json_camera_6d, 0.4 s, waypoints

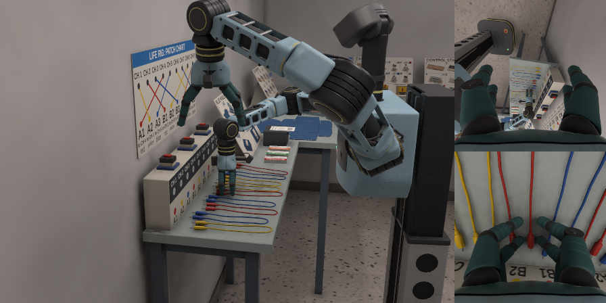R 1 134 1675, 3 96 29, -6 29 -96, 20, tips 19 -18 131, 19 18 131, -19 18 131, -19 -18 131. L -33 -75 1051, 1 88 48, -100 -1 4, 112, tips 19 66 131, 19 -66 131, -19 -66 131, -19 66 131. Base. Camera 638, -1 -96 -29
{"right": {"position": [0.001, 0.134, 1.675], "rotation": [0.998, -0.008, -0.069, -0.064, 0.288, -0.955], "gripper": 0.020, "thumb": [0.019, -0.018, 0.131], "index": [0.019, 0.018, 0.131], "middle": [-0.019, 0.018, 0.131], "ring": [-0.019, -0.018, 0.131]}, "left": {"position": [-0.033, -0.075, 1.051], "rotation": [-0.043, 0.483, -0.875, -0.999, -0.009, 0.045], "gripper": 0.112, "thumb": [0.019, 0.066, 0.131], "index": [0.019, -0.066, 0.131], "middle": [-0.019, -0.066, 0.131], "ring": [-0.019, 0.066, 0.131]}, "base": [0.000, 0.000, 0.000]}

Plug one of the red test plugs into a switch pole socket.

{"right": {"position": [0.002, 0.144, 1.678], "rotation": [0.997, -0.006, -0.077, -0.072, 0.288, -0.955], "gripper": 0.009, "thumb": [0.019, -0.013, 0.131], "index": [0.019, 0.013, 0.131], "middle": [-0.019, 0.013, 0.131], "ring": [-0.019, -0.013, 0.131]}, "left": {"position": [-0.033, -0.075, 1.051], "rotation": [-0.045, 0.483, -0.875, -0.999, -0.009, 0.047], "gripper": 0.112, "thumb": [0.019, 0.066, 0.131], "index": [0.019, -0.066, 0.131], "middle": [-0.019, -0.066, 0.131], "ring": [-0.019, 0.066, 0.131]}, "base": [0.000, 0.000, 0.000]}
